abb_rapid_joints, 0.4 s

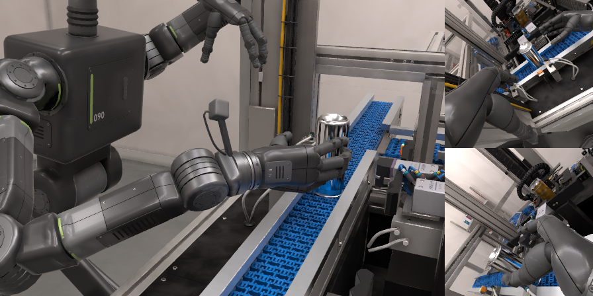R joints 49 42 -35 101 -89 25 -120, 586 -93 188, 7 100 1, 100 -7 1, 82, tips 15 -2 124, 21 95 127, 4 96 125, -12 97 122, -27 93 108. L joints 133 30 -76 119 95 -102 90, 366 57 285, 0 0 -100, -100 0 0, 96, tips 15 12 123, 21 -106 124, 4 -106 125, -13 -107 122, -28 -104 102. Torso joints 210. Camera 775 -854 451, -40 85 -34, 91 43 0
T_ROB_R: MoveAbsJ [49.2,41.8,-34.6,101.2,-88.6,24.5,-120.5], vmax, fine, tool0;
T_ROB_R: g_MoveTo 82.4;
T_ROB_R: Set_thumb [14.9,-1.9,124.0];
T_ROB_R: Set_index [21.1,95.0,127.3];
T_ROB_R: Set_middle [4.0,96.1,125.3];
T_ROB_R: Set_ring [-12.5,96.8,121.6];
T_ROB_R: Set_little [-27.3,93.2,107.7];
T_ROB_L: MoveAbsJ [132.6,29.5,-76.4,119.4,95.2,-101.9,90.3], vmax, fine, tool0;
T_ROB_L: g_MoveTo 96.0;
T_ROB_L: Set_thumb [15.0,12.0,123.1];
T_ROB_L: Set_index [21.1,-105.6,124.2];
T_ROB_L: Set_middle [4.0,-106.2,125.3];
T_ROB_L: Set_ring [-12.6,-106.9,121.5];
T_ROB_L: Set_little [-28.2,-104.3,102.2];
Set_torso [210.2];

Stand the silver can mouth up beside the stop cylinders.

T_ROB_R: MoveAbsJ [50.6,41.6,-36.0,100.6,-92.2,24.6,-117.0], vmax, fine, tool0;
T_ROB_R: g_MoveTo 73.2;
T_ROB_R: Set_thumb [14.9,10.0,125.1];
T_ROB_R: Set_index [20.9,98.0,126.3];
T_ROB_R: Set_middle [4.0,93.1,125.3];
T_ROB_R: Set_ring [-12.5,96.7,121.6];
T_ROB_R: Set_little [-28.2,96.6,105.9];
